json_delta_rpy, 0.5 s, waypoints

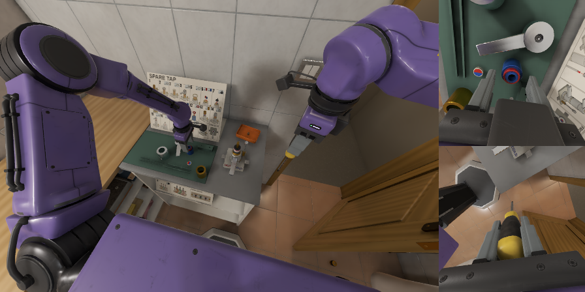R 377 -117 358, 0 0 -100, 94 -33 0, 30. L 491 270 72, 0 0 -100, 100 -1 0, 52. Base. Head 14 54. Camera 120 18 653, 56 14 -81, 25 -97 0

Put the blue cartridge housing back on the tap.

{"right": {"position": {"x": 0.2, "y": -0.3, "z": 0.3}, "grip": 0.22}, "left": {"position": {"x": 0.6, "y": -0.1, "z": -38.9}, "rotation": {"roll": 0.1, "pitch": 0.2, "yaw": 0.1}, "grip": 0.33}, "base": {"forward": -0.1, "left": 0.0, "turn_left": 0.0}, "head": {"pan": -0.1, "tilt": -0.1}}
